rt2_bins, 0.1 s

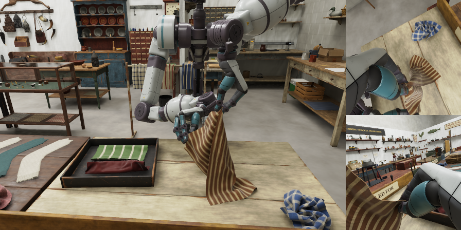R 669 -33 981, 79 1 -61, 29 -89 36, 0, tips 19 48 154, 26 64 155, 6 64 154. L 710 84 1129, 8 -50 -86, 18 -84 50, 0, tips 22 -55 153, 29 -71 157, 6 -59 154. Base. Camera 1499 11 1402, -93 -11 -36, -11 99 -2

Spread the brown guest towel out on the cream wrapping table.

0 131 130 137 121 133 140 255 128 128 128 128 128 128 128 128 128 132 136 132 124 127 127 255 128 128 128 128 128 128 128 128 128 128 128 128
